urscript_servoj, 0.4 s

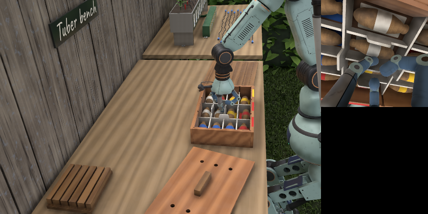R joints -27 3 125 -8 42 127, 306 159 53, 0 -1 -100, -8 -100 1, 10, tips 0 1 147, 17 9 109, -16 9 108. Torso joints 156. Base. Camera -30 1434 846, 38 -77 -50, -91 -40 -9
servoj([-0.4717, 0.0540, 2.1853, -0.1372, 0.7368, 2.2210])
rq_move(237)
set_thumb([0.000, 0.001, 0.147])
set_index([0.017, 0.009, 0.109])
set_middle([-0.016, 0.009, 0.108])
set_torso([0.156])
set_base([0.000, 0.000, 0.0000])

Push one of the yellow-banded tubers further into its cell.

servoj([-0.4668, 0.0515, 2.1765, -0.1351, 0.7464, 2.2134])
set_thumb([0.000, 0.000, 0.147])
set_index([0.017, 0.009, 0.108])
set_middle([-0.017, 0.009, 0.108])
